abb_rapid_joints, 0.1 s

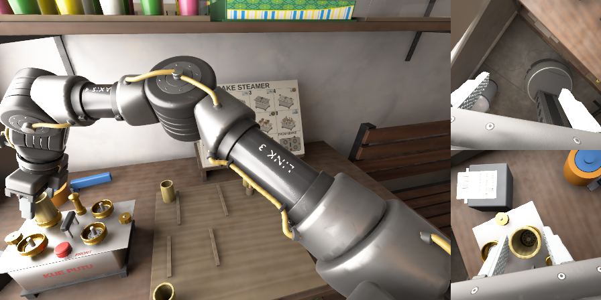R joints 112 -8 -108 58 -55 23 -71, 651 109 185, 24 37 -90, 84 -54 0, 52. L joints -9 135 30 126 -72 44 155, 361 396 281, 0 0 -100, 10 -99 0, 110. Torso joints 602. Base. Head -34 32. Camera 124 -50 541, 70 -48 -53, -56 -83 0
T_ROB_R: MoveAbsJ [111.9,-8.0,-108.2,57.8,-55.3,23.4,-70.6], vmax, fine, tool0;
T_ROB_R: g_MoveTo 52.2;
T_ROB_L: MoveAbsJ [-8.9,134.6,30.0,125.7,-71.8,43.8,154.8], vmax, fine, tool0;
T_ROB_L: g_MoveTo 110.0;
Set_torso [602.4];
Set_base [0.0,0.0,0.0];
Set_head [-34.4,31.7];

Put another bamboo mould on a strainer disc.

T_ROB_R: MoveAbsJ [112.3,-8.2,-108.2,57.3,-55.5,24.0,-70.7], vmax, fine, tool0;
